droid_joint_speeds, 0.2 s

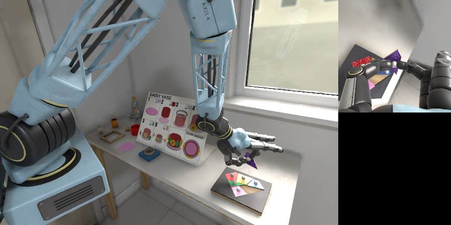R joints 51 45 40 129 38 -35 -33, 690 -205 852, 59 -22 -78, 59 -53 60, 10, tips 0 -18 158, 30 114 166, 0 14 160, -30 113 166. Torso joints 490. Camera 102 -534 1326, 52 76 -38, 81 -58 -6

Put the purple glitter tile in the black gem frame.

[-0.03, -0.18, -0.32, -0.09, -0.36, 0.53, -0.84, 0.96, 0.000, 0.000, 0.000, 0.000, 0.000, 0.000, 0.000, 0.000, 0.000, 0.000, 0.000, 0.000, -0.002]
